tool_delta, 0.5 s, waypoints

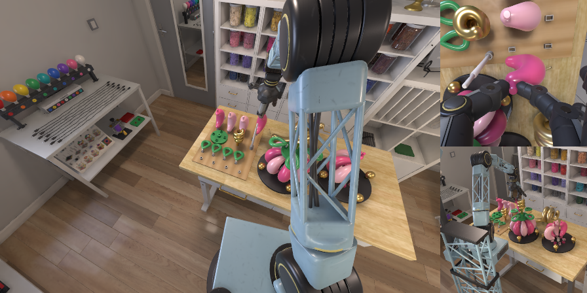R 230 603 687, 1 100 3, 51 -3 86, 6, tips 0 -17 175, 30 99 175, 0 12 177, -30 103 173. Base. Camera 848, 0 79 61, 100 0 0

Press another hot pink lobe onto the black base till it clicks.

R412509370499497564494t500518492i500495501m500472486r500504497 B500500501
